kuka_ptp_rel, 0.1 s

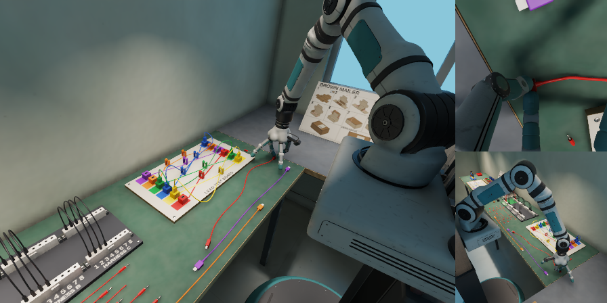R joints 47 52 103 0 25 -60, 410 -375 789, 1 0 -100, 98 22 0, 74, tips 0 -10 147, 111 -36 129, 69 94 130, -5 7 145, -110 -36 130. Torso joints 735. Base. Camera 162 532 1367, 41 -74 -54, -85 -52 7

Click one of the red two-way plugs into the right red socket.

PTP_REL {A1 -0.18, A2 0.13, A3 -0.21, A4 0.00, A5 0.08, A6 0.18}
GRIP(76.1)
SET_ring({ring_x 0.3, ring_y 1.3, ring_z 0.6})
